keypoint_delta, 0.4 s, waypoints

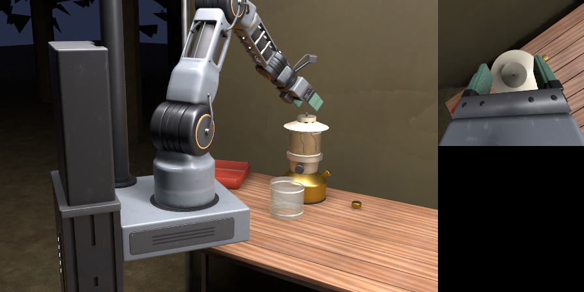R 277 279 1560, 67 65 36, 48 -1 -88, 78. Base. Camera 588, 0 26 97, 100 -1 0

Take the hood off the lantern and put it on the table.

R501524500499501499499501499
